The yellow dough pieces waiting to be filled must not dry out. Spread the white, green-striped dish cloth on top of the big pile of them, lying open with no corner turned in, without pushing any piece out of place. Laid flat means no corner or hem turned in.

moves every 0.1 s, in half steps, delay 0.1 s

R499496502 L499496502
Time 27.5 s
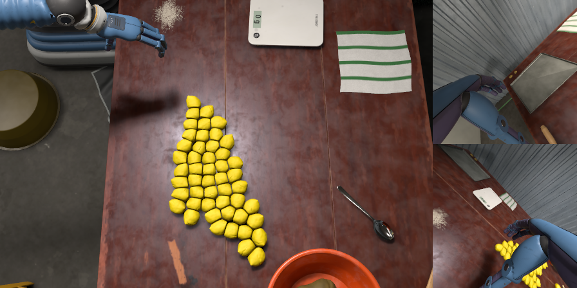C571 R432768408500600500600500499116t515473639i523611642m506611642r489611637e286701399 L518745572500600500400500501116t515527639i523389642m506389642r489389637e448726683

Ri499500500m500498500
Ri497500500m499475498r500488501
Ri495500500m499442479r499450491
Ri494500500m500432453r500427464
Ri495500500m501453449r502438437
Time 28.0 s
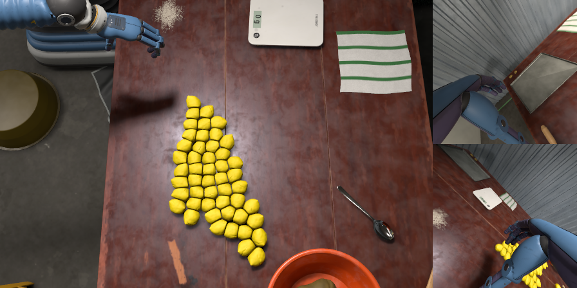C571 R432769408500600500600500499101t515473639i519611642m505567631r489577634e287701399 L518745572500600500400500501116t515527639i523389642m506389642r489389637e448726683

Rm502481462r502471445
Rr502494470
Rm500499492r501500491
hold
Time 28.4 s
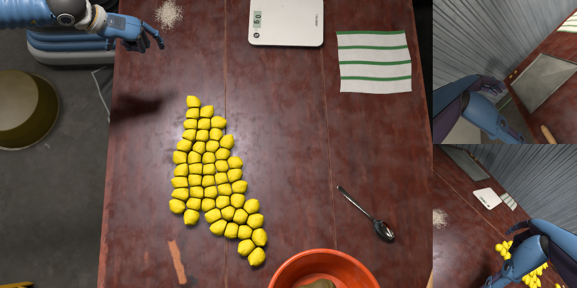C571 R432769408500600500600500499085t515473639i515611642m507534582r491531572e287701399 L518745572500600500400500501116t515527639i523389642m506389642r489389637e448726683

Rm500500498 L497500503
R498498501e509498494 Le501500496
Re510490491 Le499492496
R497498503e510482489 L498496501e497486497
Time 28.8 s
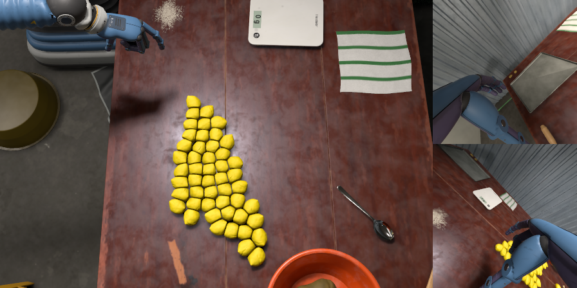C571 R432769408500600500600500499085t515473639i515611642m507534580r491532571e287700399 L518746572500600500400500501116t515527639i523389642m506389642r489389637e447726683

Re511480487 Le497484497
Re513478486 Le497482497
Re515476486 Le496480499
Re515474486 Le496480499
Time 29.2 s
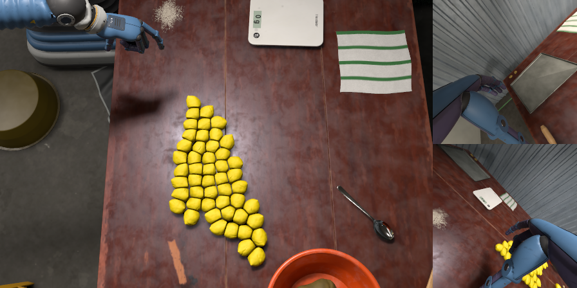C571 R432769408500600500600500499085t515473639i515611642m507534580r491532571e287695397 L518745572500600500400500501116t515527639i523389642m506389642r489389637e446721684

R499496502e515474486 Le495478497
Re513478486 L499498502e497480497
Re513482488 L499496504e497484497
R499496502e512486491 Le499488496
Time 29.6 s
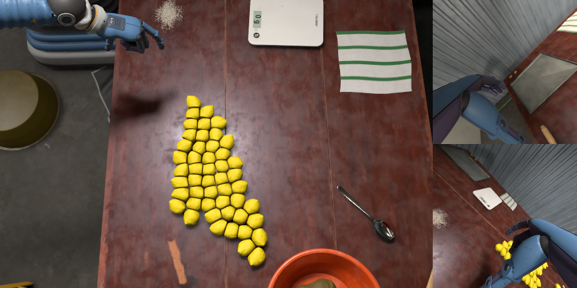C571 R432769408500600500600500499085t515473639i515611642m507534580r491532571e289688394 L518746572500600500400500501116t515527639i523389642m506389642r489389637e444715684

R499494502e510490491 L497494503e499490496
Re507496494 Le500494494
hold
hold
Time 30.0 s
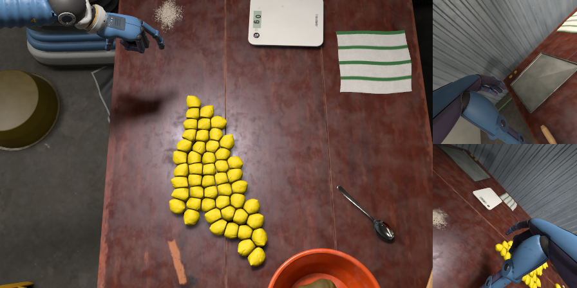C571 R432769408500600500600500499085t515473639i515611642m507534580r491532571e290686394 L518745572500600500400500501116t515527639i523389642m506389642r489388637e444713685

hold
hold
hold
R517496502498498499500t500502501i500497500
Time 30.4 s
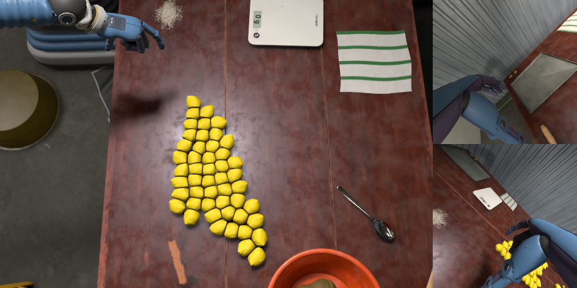C571 R432769408500600500600500499085t515473639i515611642m507534580r491532571e290686394 L518746572500600500400500501116t515527639i523389642m506389642r489389637e444714685

R540500502496494499500t500505502i500494500
R566506501491488498500t500508502i500491500
R587508500489486497500t500510502i500490500
R601508500489484497500t500510502i500490500
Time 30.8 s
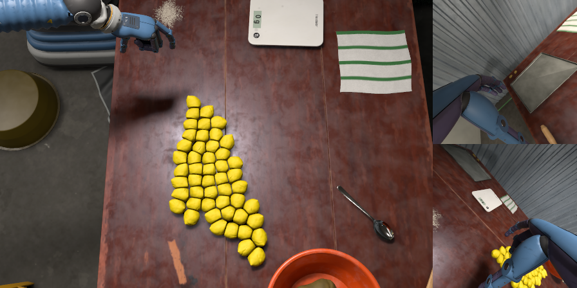C571 R443770408501600496600499506074t515480641i515603642m507534580r491532571e297691390 L518745572500600500400500501116t515527639i523389642m506389642r489389637e444714685

R606506501488484495500t500508502i500490500
R608508501486482495500t500510500i500489500
R608508501484482496500i500489500
R608508501486484495500t500505499i500489500 L499496502
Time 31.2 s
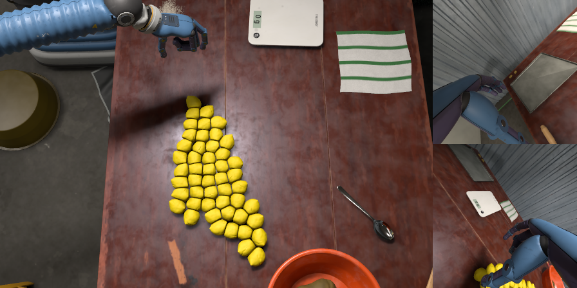C571 R469773406504599487598498520052t515494642i515587642m507534580r491532571e324719382 L518745572500600500400500501116t515527639i523389642m506389642r489388637e444713685

R608508501486484495500t500505500i500489500
R608508501486482495500t500507499i500489500e618626517
R608510503484482496500t500509499i500489500
R608506503484482496500t500507501i500489500
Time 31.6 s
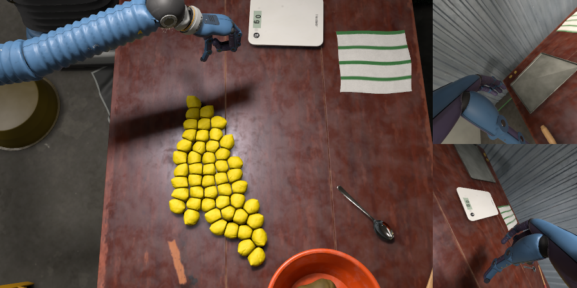C571 R493776405509597479595498532040t515499643i515573642m507535580r491532571e348745385 L518745571500600500400500501116t515527639i523389642m506389642r489388637e444713685

R608510501486484495500t500508501i500495500
R608508501486484493500t500510501i500495500
R608510501484482494500t500512501
R605514499484482496500t499512501
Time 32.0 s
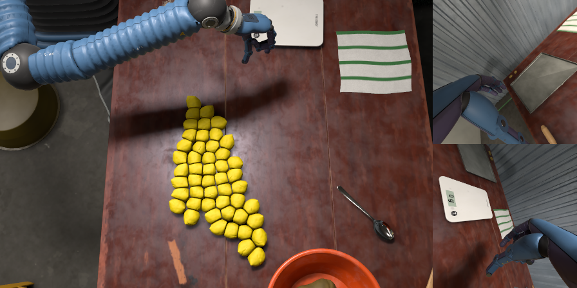C571 R517779405515595471590499544027t516509644i515566642m507536580r491532571e372759394 L518745572500600500400500501116t515527639i523389642m506389642r489389637e444713685

R603518500486482495500t499503500i500496499m500499500r500500499
R603524500486486495500t499502501i500495499m500499497r500500497 L497496503
R603528500488488495500t499502500i500501500m500498500r500499500
R601532498490488494500t499505500r500500501e594510566
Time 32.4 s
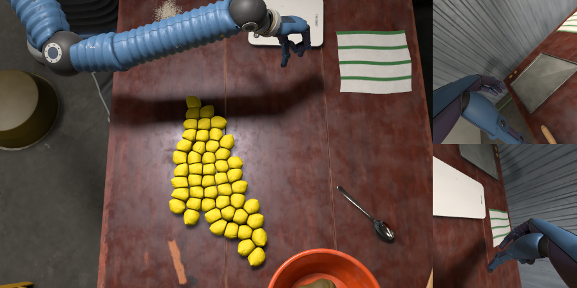C571 R537784405519592466585502553021t516512645i515562641m506536579r491532569e387763403 L518745572500600500400500501116t515527639i523389642m506389642r489389637e444713685

R598536497491490496500t499503500i500503501e592498569
R597538497489490497500t499504500e597496578
R597540499490490494500t499503500i500497499r500500499e599496588
R591540499490490494500t499504500i500495498m500499497r500501497e596486591
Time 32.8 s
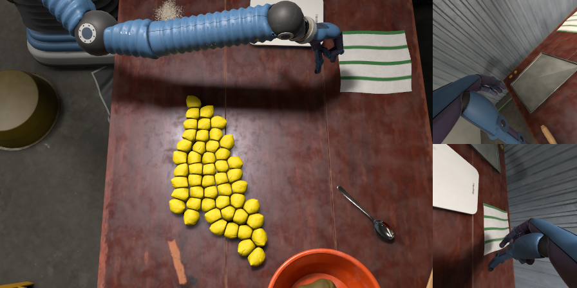C571 R559794404523590463580504559021t516514645i515565642m506536580r491531571e407764418 L518745572500600500400500501116t515527639i523389642m506389642r489388637e444713685

R582536497491492496500t499502500i500501500m500499501r500500501
R561524496493494496500i500500501m500499501r500500501
R541512500495496497500t499503500i500499500m500499498r500500499
R518502497495498497500t499500500i500501500m500499501r500499500
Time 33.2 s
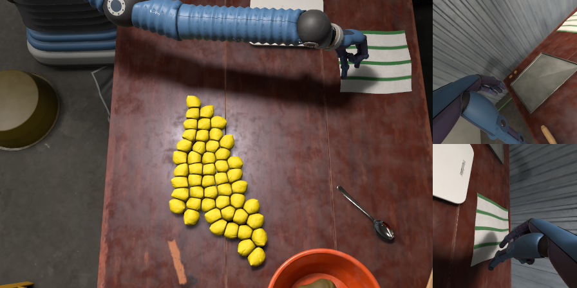C571 R576802403527588461577505564019t516516645i515563642m506536579r491532570e427758438 L518746572500600500400500501116t515527639i523389642m506389642r489389637e444713685

Rt499502500r500500501 L496496501
Rm500499501
L498496501
Rm501498501
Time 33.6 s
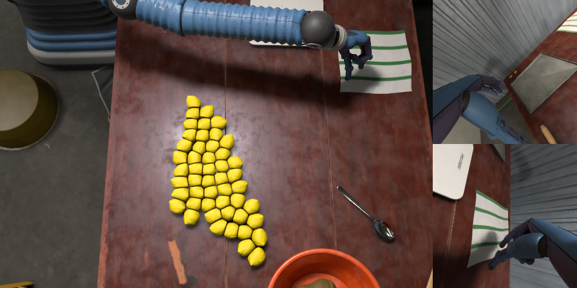C571 R577803403528587460576505564019t516516645i515565642m506536580r491532571e428758439 L518745572500600500400500501116t515527639i523389642m506389642r489389637e444713685

hold
R494490502 L497496503
R492488502t498502500
R492488502
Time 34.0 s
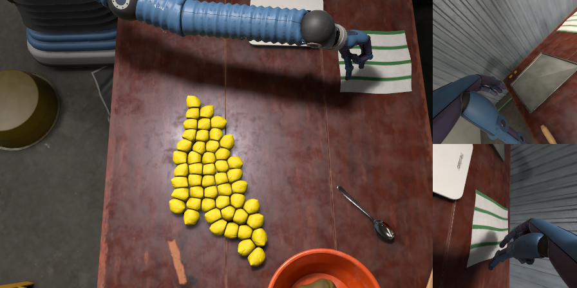C571 R577802403528587460577505564019t517516645i515565642m507535580r491532571e428758439 L518745572500600500400500501116t515527639i523389642m506389642r489389637e444713685

hold
hold
hold
R494508500
R493526496
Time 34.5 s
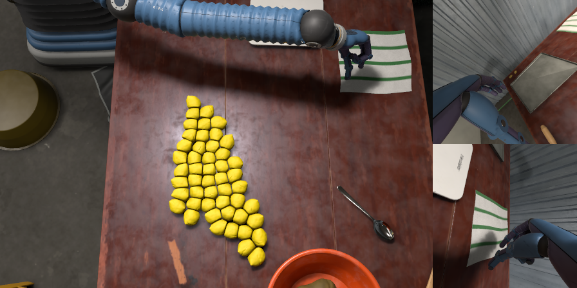C571 R576802403528587460577505564019t517516645i515565642m507535580r491532571e427758438 L518745572500600500400500501116t515527639i523389642m506389642r489389637e444713685

R492540494
R492544494
R493536496500500500500
R494522500
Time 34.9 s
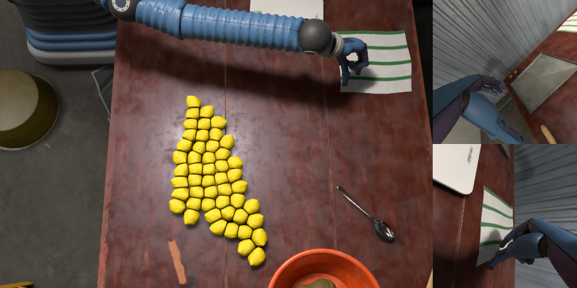C571 R576811401528587460577505564019t517516645i515565642m507535580r491532571e427761440 L518745572500600500400500501116t515527639i523389642m506389642r489388637e444713685

R494514502
R495512503500500500500
R495510503
R495508503
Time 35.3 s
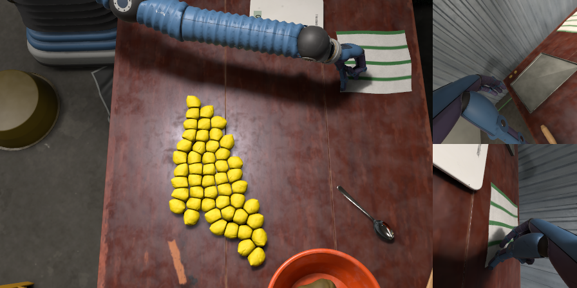C571 R575815401528587460577505564019t517516645i515565642m507535580r491532571e428762440 L518745572500600500400500501116t515527639i523389642m506389642r489389637e444713685

R494504502
Rt499506500i501495499m500499500r500500499
Rt499514501i501488497m500499496r500500496 L500498500
Rt500521501i502482494m500500496
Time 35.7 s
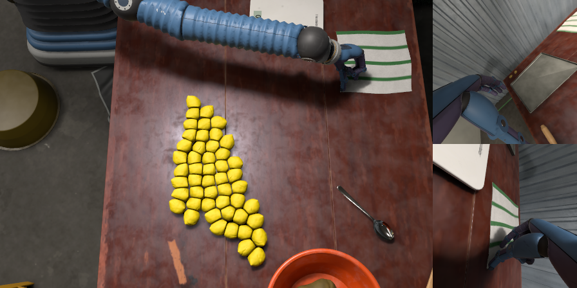C571 R576816401528587460577505564018t516517644i515563641m506536580r491532570e428762441 L517745572500600500400500501116t515527639i523389642m506389642r489389637e444713685

Ri501487496m500500496r500500496
Rt501496499i499511503m500499501r500500503
Rt500490498m501497503
Rt501494499i499508504
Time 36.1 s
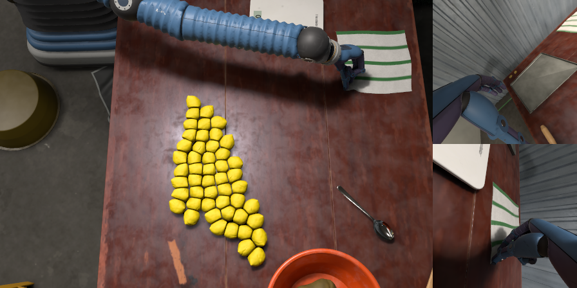C571 R575816401528587460577505564002t514527645i516551638m506537578r491532567e428762441 L518745572500600500400500501116t515527639i523389642m506389642r489389637e444713684

Rt500504500
Rt500505500
Ri499498501
Rt499505500i499497501
Rt499505500i500496501
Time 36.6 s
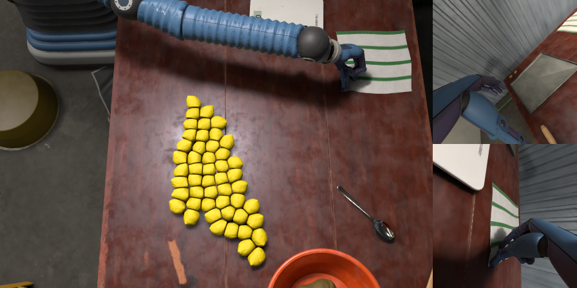C571 R576816401528587460576505564012t516520644i515558642m506536580r491532571e428762441 L518745572500600500400500501116t515527639i523389642m506389642r489389637e444713685

Ri500495500
Rt499505500i500494500
R494504500t499505500i500494500
Ri501494500
Ri501493500
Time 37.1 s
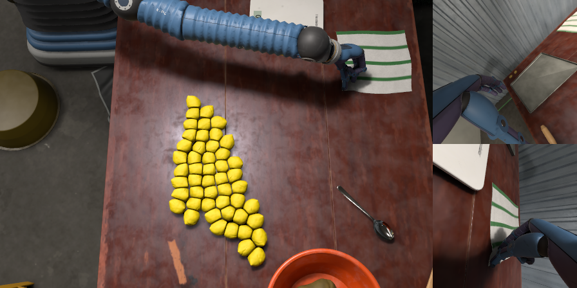C571 R576816401528587460577505564008t516522644i514553643m507536580r491532571e428762441 L518745572500600500400500501116t515527639i523389642m506389642r489389637e444713684

Rt499505500i501493499
Ri501492499
Rt499505500i501493499
Ri500494500
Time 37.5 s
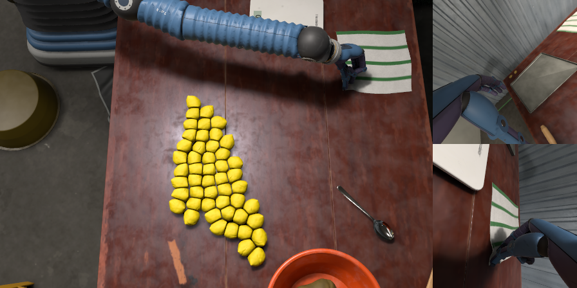C571 R576816401528587460577505564002t516523645i515546643m507536580r491532571e428762441 L518745572500600500400500501116t515527639i523389642m506389642r489388637e444713684

hold
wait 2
Rt499502500i501496498
Rt500508500i502491496m500498499r500500498
Rt500513500i503487494m500500496r500500496
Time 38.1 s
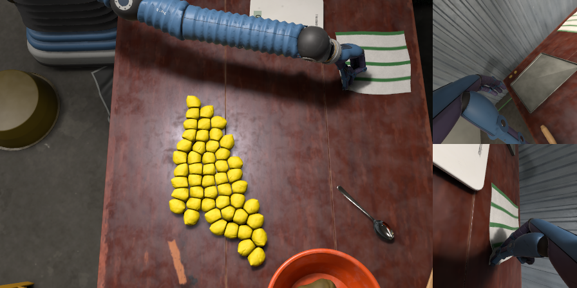C571 R576816401528587460577505564001t516523645i515543643m507536580r491532571e428762441 L518745572500600500400500501116t515527639i523389642m506389642r489389637e444713684

R494502500t500515500i502488494
Rm500500496r500500496
R494492500m500500496r500501496
R494480500
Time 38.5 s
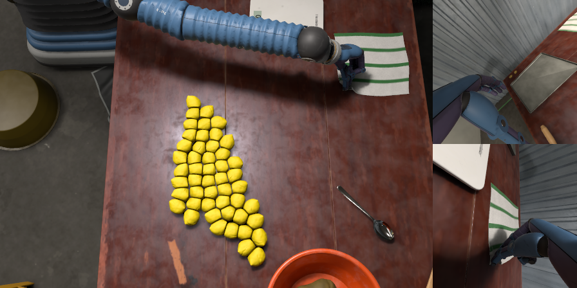C571 R575816401528587460577505564000t515525645i516539641m506537578r491532566e428762441 L518745572500600500400500501116t515527639i523389642m506389642r489389637e444713684

R488470493m501500496r500501497
R480462489t500509500i501493497r500501497
R478466487t501505500i501496498m501500496r500501497
R483474490
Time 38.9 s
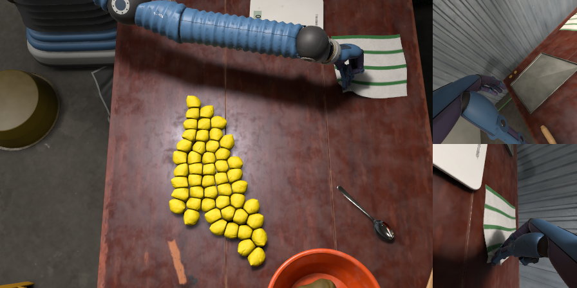C571 R574812399528587460577505564000t515525645i516539641m506537576r491533562e426762438 L518745572500600500400500501116t515527639i523389642m506389642r489389637e444713685

R490482494t500506500m500500496r500501499
hold
Rm500500496
hold
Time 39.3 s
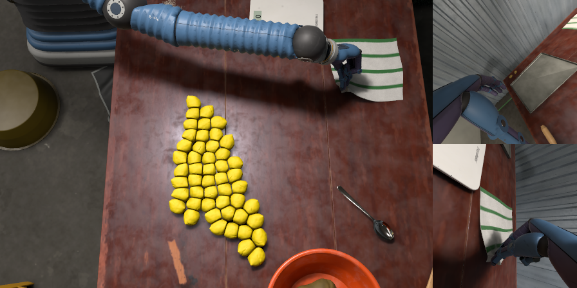C571 R572809397528587460577505564000t515525645i516539641m506538574r491534560e424762435 L518745572500600500400500501116t515527639i523389642m506389642r489389637e444713685

hold
R480492489
R462492475
R442494459m501499497e454516452
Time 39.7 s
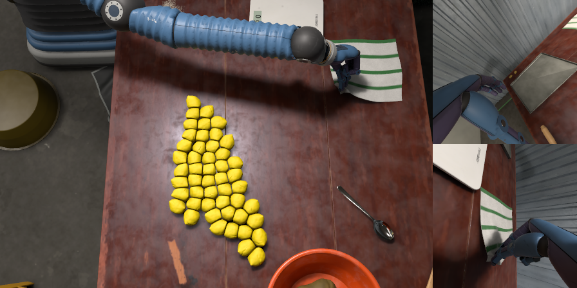C571 R570809395527587460577505564000t515525645i516539641m506538573r491534560e423763434 L518745572500600500400500501116t515527639i523389642m506389642r489388637e444713685

R426496455502504499500
R411494453502510499500
R404494459500516500500t500508500i501494497m500500497
R402494464500518500500t500510500i501493497m500500496r500501499
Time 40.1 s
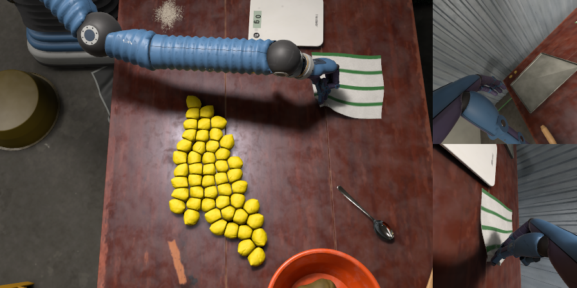C571 R554809386526587459580505560000t515525645i516539641m507537573r491534560e407768419 L518745572500600500400500501116t515527639i523389642m506389642r489388637e444713685

R401494468500520500500t500511500i501491496
R401492470501520502500t500512500i501490495m500500496r499501498
R401486470502518501500t500514499i502489494e409484445
R401478470502518499500
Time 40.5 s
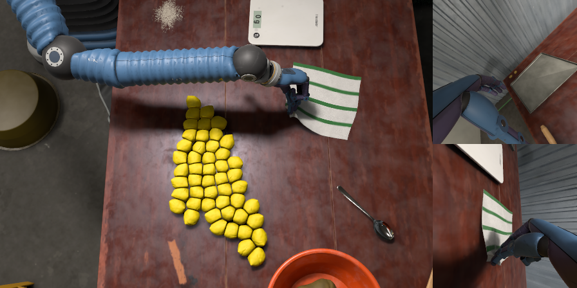C571 R533808379519587455588505548000t515525645i516538641m506538571r491536558e385770404 L518745572500600500400500501116t515527639i523389642m506389642r489389637e444713685

R403470470500518500500m501500497
R406468467501514502500t501514500
R409466462502510501500
R415472460502506501500
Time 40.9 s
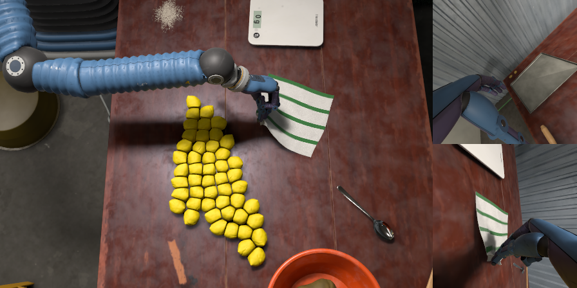C571 R513803371515587453592505538000t515526644i516538641m507538571r490536558e364762392 L518745572500600500400500501116t515527639i523389642m506389642r489388637e444713685

R421476461
R432480460500494500500t501512500i502491496m500500497
R438482460500488500500t500513500i502490495
R444486461500486500500t500512500i501491495
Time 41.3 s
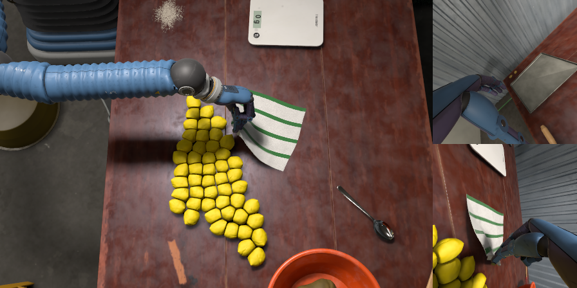C571 R497799362515587454592505539000t515526645i517539642m506538571r490536558e348750385 L518745572500600500400500501116t515527639i523389642m506389642r489389637e444713685

R448486460500484500500t500510500i501492496
R450488457501484502500t500508500i501494497
R449488455502484501500t500505500i501496498m500499497
R452488457502482499500m501498498r501499501
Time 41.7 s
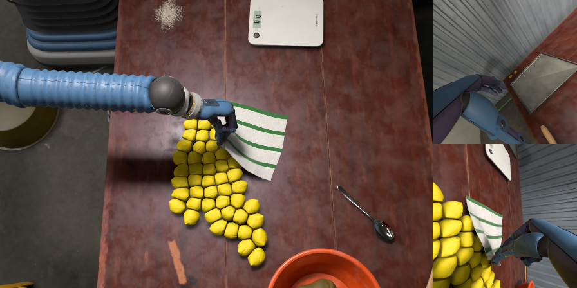C571 R486797353520587456587505549000t515526645i516539642m506538570r490536558e337739382 L518745572500600500400500501116t515527639i523389642m506389642r489388637e444713685

R453488456500482500500r501499502
R453492454500482500500
R454496452500484500500
R456500451500484500500
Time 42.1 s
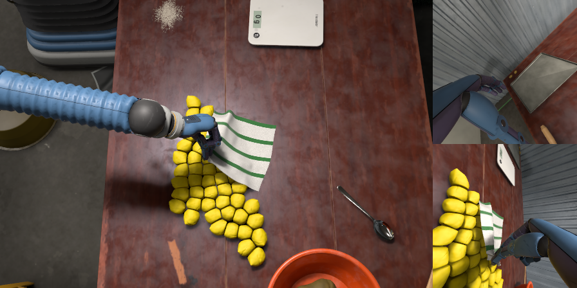C571 R476796342526587459579505561000t515526645i516539641m507538570r491535560e329726382 L518745572500600500400500501116t515527639i523389642m506389642r489389637e444713685

R458504451500482500500m500498499r500500501
R458506449500482500500
R458506451500484500500
R461510452501488502500
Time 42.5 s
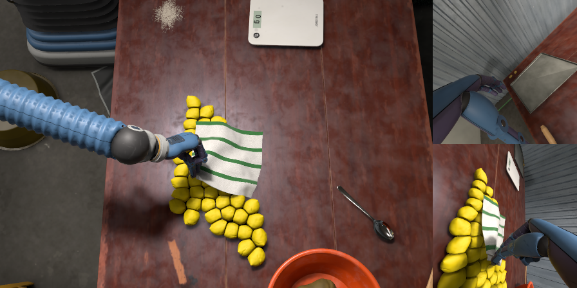C571 R469798332531587462571505570000t515525645i516539641m506537571r491535560e328724382 L518745572500600500400500501116t515527639i523389642m506389642r489389637e444713685

R463514454501490502500
R470520462500492500500
R477522475500494500500
R489524490
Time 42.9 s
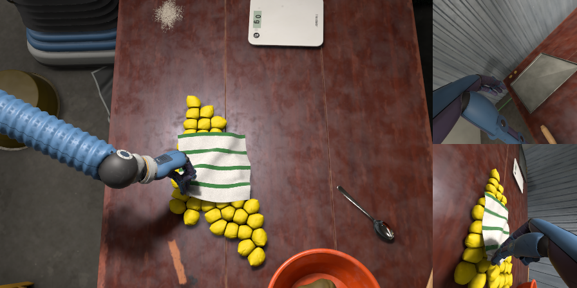C571 R462803323534588465566505575000t515525645i516539641m506537571r491535560e328725381 L518745572500600500400500501116t515527639i523389642m506389642r489388637e444713685

R498522501
R501512504
hold
R497494503
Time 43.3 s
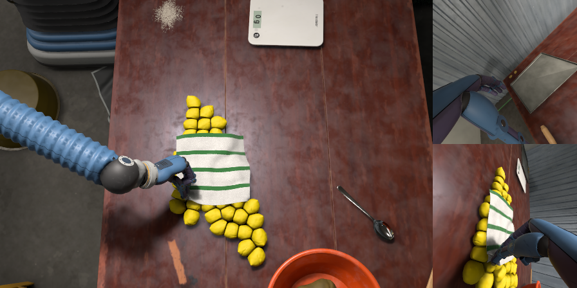C571 R462807323533588465566505575000t515525645i516539641m506537571r491535560e329727381 L518746572500600500400500501116t515527639i523389642m506389642r489389637e444713685

hold
hold
hold
R494486502
R488478503499502498500
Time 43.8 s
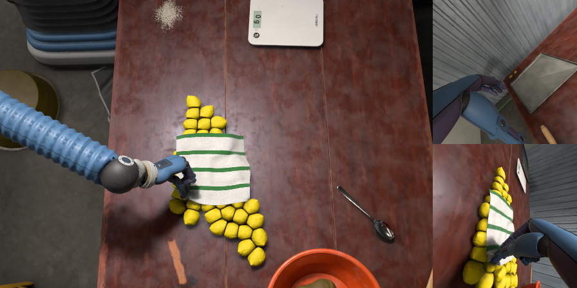C571 R462806323533588465566505575000t515525645i516539641m506537571r491535560e329726381 L518746572500600500400500501116t515527639i523389642m506389642r489389637e444713685

R480480503499506498500
R477490506500508500500
R485502504500506500500
R495512505
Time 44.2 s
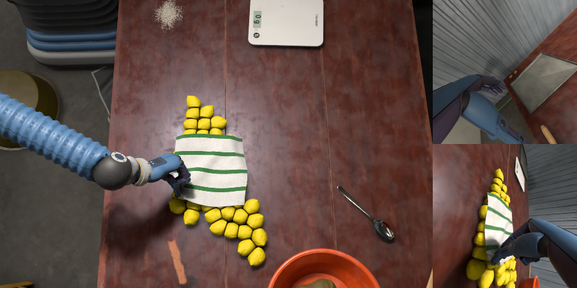C571 R458805323532587464569505572000t515525645i516539641m506537571r491535560e326720382 L518745572500600500400500501116t515527639i523389642m506389642r489389637e444713685

R499510502
hold
hold
hold
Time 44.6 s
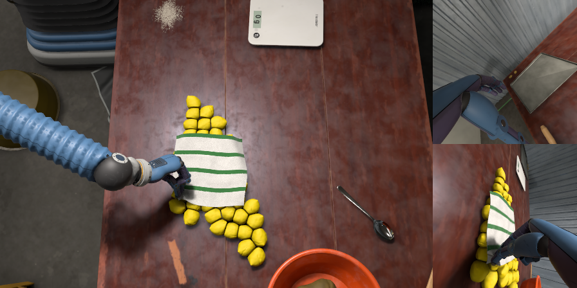C571 R458807323532588464569505572000t515525645i516539641m506537571r491535560e326721382 L518746571500600500400500501116t515527639i523389642m506389642r489389637e444713685

R497494503
hold
R499496502
R499498504
hold
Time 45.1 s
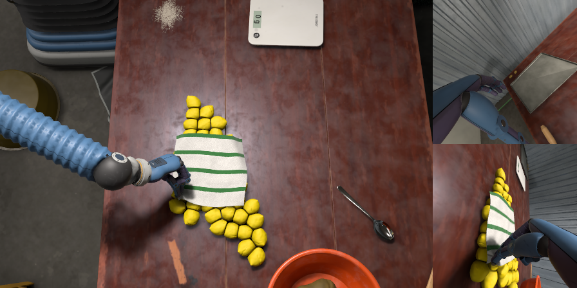C571 R458807323532588464569505572000t515525645i516539641m506537571r491535560e326721382 L518745572500600500400500501116t515527639i523389642m506389642r489389637e444713685

hold
R499494502
hold
Rt500505500i500499499m500499499r500499501
Rt500501500i499509501m500498503r500498504
Rt500495500i499521501m500499504r500499507
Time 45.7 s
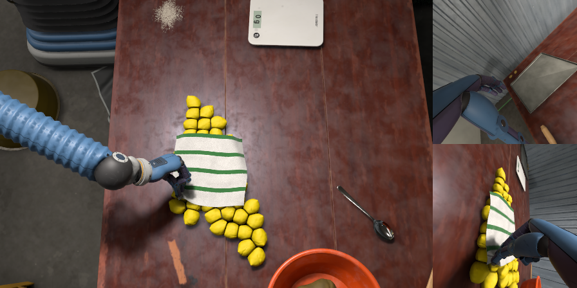C571 R458807323532588464569505572000t516525645i516540641m506537571r491534562e326721382 L518745572500600500400500501116t515527639i523389642m506389642r489388637e444713685

Rt499493500i499524501m501496507r500499507
Rm500497506r500498506
hold
Rm500499504r500499502
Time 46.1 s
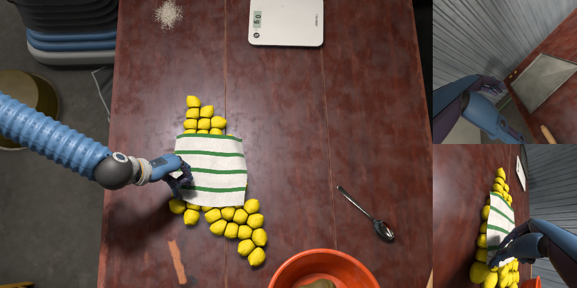C571 R458807323532588464569505572015t516518645i515563642m506534575r491532570e326721382 L518745572500600500400500501116t515527639i523389642m506389642r489389637e444713685

Rm501500503
R497486503t499497500i500504500
R493472506t499496500m500500503
R490452511
R489436515t498495499i500504500
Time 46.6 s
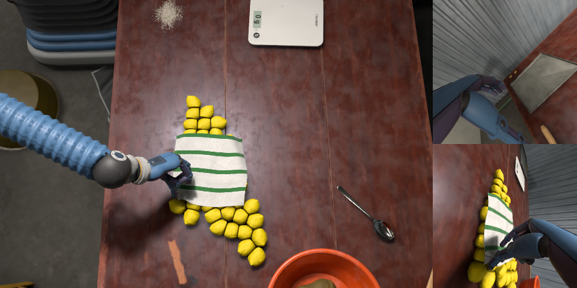C571 R458804324532588464569505572020t517516645i515568642m506533577r491531571e325719382 L518745572500600500400500501116t515527639i523389642m506389642r489389637e444713685

R483428523t498497499i500503500m500501503
R476426533t498494499i500506500
R467430546t498497500i500502500
R459434558t499494500i500504500
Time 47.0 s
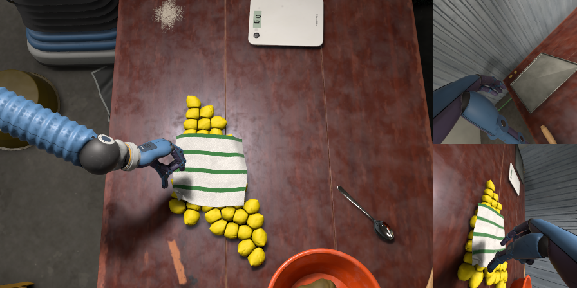C571 R454790329532587463569505572027t516511644i515573642m506534579r491531571e320708383 L518745572500600500400500501116t515527639i523389642m506389642r489389637e444713685

R453438564t499498500i500501500e449442518
R451438567t499495499i500504500e442456517
R455442564t499498499e447462518
R459448556t499494499i500505500e453472517
